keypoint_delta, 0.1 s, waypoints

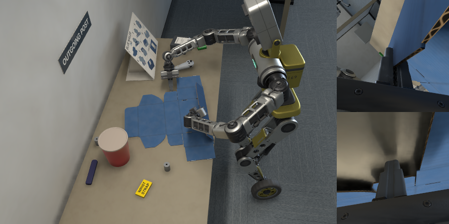R -105 1473 1550, 4 85 -52, 100 0 8, 0. L 69 1427 1308, 33 51 79, -83 56 -1, 3. Base. Camera 1501, -6 73 68, 100 8 0

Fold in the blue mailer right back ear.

R501503483501503502501503502 L519491499483504501478513502 B499500500
